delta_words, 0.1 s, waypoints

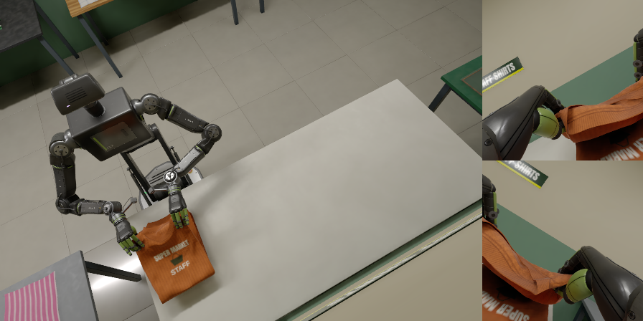R -600 1296 257, 50 64 -58, 33 -76 -56, 4, tips 16 29 124, 21 47 125, 2 47 126, -12 47 121, -28 88 110. L -433 1289 342, 15 62 -77, -27 78 57, 3, tips 16 -32 125, 22 -51 126, 5 -50 126, -13 -47 122, -28 -88 110. Base. Camera 1479, -10 89 45, 99 12 0

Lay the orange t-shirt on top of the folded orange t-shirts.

R left 4 down 12 away 7 tipaway 0 close 4t502530488i497483491m503491495r500500500l500501500 L left 3 down 11 away 7 tipaway 1 close 3t502465485i496519490m499511494r500499500l500499499 B500499500
